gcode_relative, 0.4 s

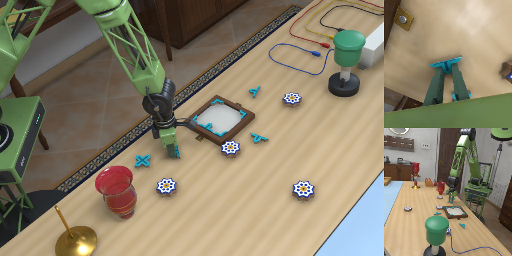R 680 -65 1, 0 0 -100, 18 -98 0, 18. Base. Camera 896 -1097 1098, -10 72 -69, 99 1 -13

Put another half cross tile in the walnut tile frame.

G91 G1 X-0.1 Y0.0 Z8.2 A0.0 B0.0 C0.0 S9.8
